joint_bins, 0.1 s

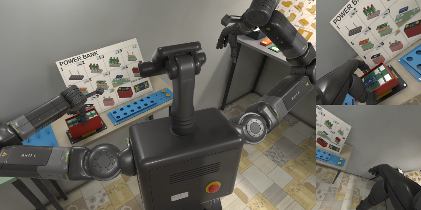R joints 138 68 -69 116 -79 110 -130, 360 -298 339, 0 0 -100, 100 0 0, 96, tips 15 -12 123, 21 106 124, 4 106 125, -13 107 122, -28 104 102. L joints 130 78 -113 134 63 -81 76, 426 324 86, 0 1 -100, -95 -31 0, 63, tips 14 -7 125, 24 -85 125, 6 -85 126, -10 -43 56, -22 -42 51. Torso joints 186. Base. Camera -308 160 761, 71 -18 -67, -27 -96 -2

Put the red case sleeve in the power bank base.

128 128 128 128 128 128 128 255 128 128 128 128 128 128 128 128 128 128 128 128 128 128 128 140 127 124 125 136 126 124 195 128 129 128 128 126 128 128 126 128 128 129 130 127 128 129 128 128 128 128
